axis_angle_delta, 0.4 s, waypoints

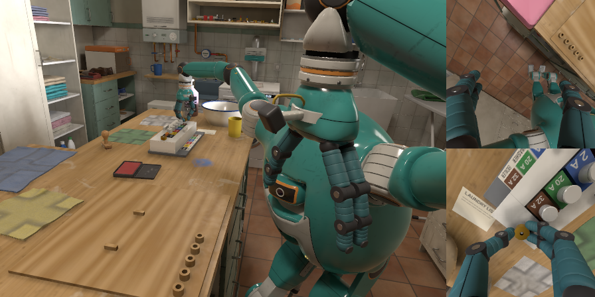R 122 -813 84, -1 0 -100, 99 15 -1, 16, tips 0 -17 145, 12 16 146, -12 16 146. L 369 296 292, 0 0 -100, 0 -100 0, 126, tips 0 75 145, 12 -74 147, -12 -74 147. Base. Camera 617 531 485, -44 -82 -36, -89 45 5

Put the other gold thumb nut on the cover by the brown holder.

right position: 0.0 0.2 -0.2; rotation: 0.00 0.00 -1.00 55.8; gripper: 0.1; thumb: 0.0 1.0 -0.3; index: 0.0 -0.7 -0.2; middle: 0.0 -0.8 -0.2
left position: 0.0 0.0 0.0
base: 0.0 0.0 0.0
